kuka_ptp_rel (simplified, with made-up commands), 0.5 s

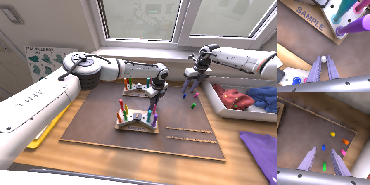R joints 96 28 -113 53 -73 77 8, 610 -277 82, 0 0 -100, 24 -97 0, 51. L joints 90 -7 -113 55 104 -72 -75, 511 -56 26, -1 0 -100, 70 -72 -1, 19. Torso joints 319. Base. Camera 149 8 527, 68 6 -73, 9 -100 0

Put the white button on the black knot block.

R: PTP_REL {A1 -0.06, A2 -0.02, A3 -0.02, A4 0.01, A5 -0.03, A6 -0.07, A7 0.03}
L: PTP_REL {A1 10.80, A2 8.38, A3 2.34, A4 17.13, A5 3.78, A6 -2.84, A7 6.69}
L: GRIP(8.6)
SET_torso({t1 0.8})
